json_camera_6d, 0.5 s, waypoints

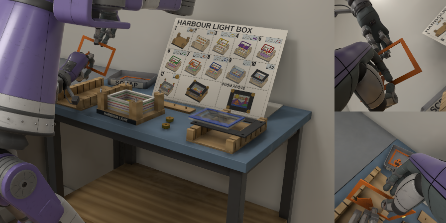R -231 -237 1546, -34 93 15, 30 -5 95, 16, tips 15 31 124, 24 62 125, 7 62 126, -10 41 61. L -259 -150 1559, 29 2 96, -33 94 8, 0, tips 17 -34 107, 19 -53 109, 7 -45 63, -11 -43 56. Base. Camera 503, 2 -94 -34
{"right": {"position": [-0.231, -0.237, 1.546], "rotation": [-0.892, -0.366, 0.264, 0.301, -0.047, 0.952], "gripper": 0.016, "thumb": [0.015, 0.031, 0.124], "index": [0.024, 0.062, 0.125], "middle": [0.007, 0.062, 0.126], "ring": [-0.010, 0.041, 0.061]}, "left": {"position": [-0.259, -0.150, 1.559], "rotation": [0.898, 0.341, -0.277, -0.331, 0.940, 0.084], "gripper": 0.000, "thumb": [0.017, -0.034, 0.107], "index": [0.019, -0.053, 0.109], "middle": [0.007, -0.045, 0.063], "ring": [-0.011, -0.043, 0.056]}, "base": [0.000, 0.000, 0.000]}

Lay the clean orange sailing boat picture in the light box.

{"right": {"position": [-0.227, -0.249, 1.544], "rotation": [-0.892, -0.366, 0.264, 0.301, -0.046, 0.952], "gripper": 0.016, "thumb": [0.015, 0.031, 0.124], "index": [0.024, 0.062, 0.125], "middle": [0.007, 0.062, 0.126], "ring": [-0.010, 0.041, 0.065]}, "left": {"position": [-0.259, -0.150, 1.559], "rotation": [0.899, 0.340, -0.277, -0.330, 0.940, 0.086], "gripper": 0.000, "thumb": [0.019, -0.041, 0.103], "index": [0.020, -0.047, 0.104], "middle": [0.007, -0.045, 0.063], "ring": [-0.010, -0.043, 0.056]}, "base": [0.000, 0.000, 0.000]}
